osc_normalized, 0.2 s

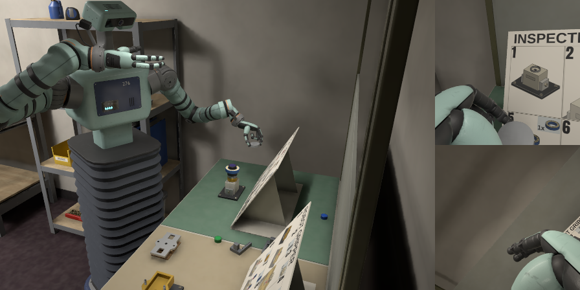R 492 -91 1462, -10 99 5, 97 11 -22, 81, tips 13 -10 103, 18 89 104, 3 90 105. L 387 453 1030, 58 -28 -76, -45 -89 -1, 24, tips 13 -13 104, 12 -61 105, 6 -37 54. Base. Camera 1325 -565 1589, -70 60 -38, 65 76 0

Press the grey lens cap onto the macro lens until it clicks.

[0.000, 0.000, 0.000, 0.000, 0.000, 0.000, -1.00, 0.000, 0.000, 0.000, 0.000, 0.000, 0.000, 0.000, 0.000, 0.000, -0.057, -0.306, -0.068, 0.000, 0.000, 0.000, 0.79, -0.001, -0.027, -0.001, 0.001, 0.023, -0.005, 0.000, 0.000, 0.000, 0.000, 0.000, 0.000]
